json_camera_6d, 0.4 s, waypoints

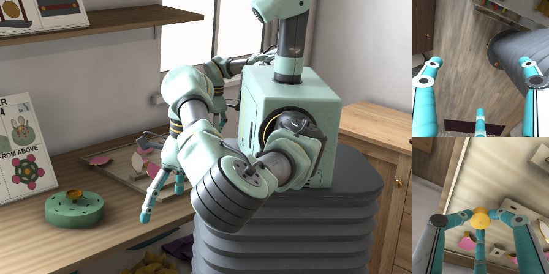R 23 -12 2312, -6 93 36, -74 20 -64, 33, tips 0 -24 146, 21 12 146, -21 12 146. L -46 136 1258, -6 93 35, -10 -36 93, 142, tips 0 82 147, 71 -41 147, -71 -41 147. Base. Camera 862, 6 -93 -35
{"right": {"position": [0.023, -0.012, 2.312], "rotation": [0.665, 0.304, -0.683, -0.745, 0.195, -0.638], "gripper": 0.033, "thumb": [0.000, -0.024, 0.146], "index": [0.021, 0.012, 0.146], "middle": [-0.021, 0.012, 0.146]}, "left": {"position": [-0.046, 0.136, 1.258], "rotation": [-0.993, -0.016, -0.114, -0.101, -0.356, 0.929], "gripper": 0.142, "thumb": [0.000, 0.082, 0.147], "index": [0.071, -0.041, 0.147], "middle": [-0.071, -0.041, 0.147]}, "base": [0.000, 0.000, 0.000]}

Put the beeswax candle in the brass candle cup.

{"right": {"position": [-0.030, -0.042, 2.213], "rotation": [0.664, 0.302, -0.684, -0.745, 0.195, -0.638], "gripper": 0.017, "thumb": [0.000, -0.012, 0.141], "index": [0.006, 0.002, 0.138], "middle": [-0.006, 0.003, 0.138]}, "left": {"position": [-0.046, 0.136, 1.258], "rotation": [-0.993, -0.017, -0.114, -0.101, -0.357, 0.929], "gripper": 0.142, "thumb": [0.000, 0.082, 0.147], "index": [0.071, -0.041, 0.147], "middle": [-0.071, -0.041, 0.147]}, "base": [0.000, 0.000, 0.000]}
